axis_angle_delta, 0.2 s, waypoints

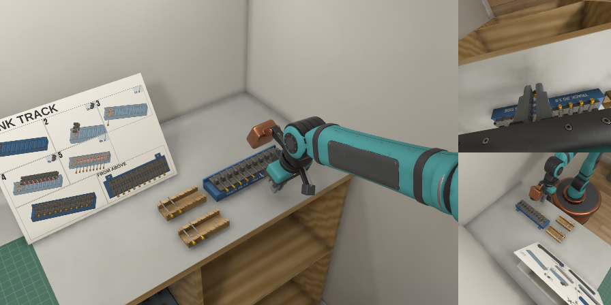R 613 124 42, 33 11 -94, -30 95 1, 7. Camera -108 496 824, 73 -24 -64, -32 -95 0

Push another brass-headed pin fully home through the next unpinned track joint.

position: 0.8 -0.2 -0.7; rotation: -0.76 0.29 -0.58 0.6; gripper: 0.0
